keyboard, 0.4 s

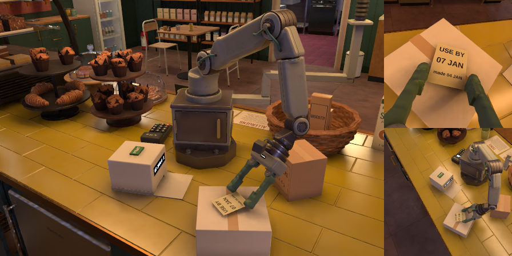R 108 505 682, -64 69 -32, -45 0 89, 59. Camera 614, -1 43 90, 100 3 0

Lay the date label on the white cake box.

> a1 f5 x1
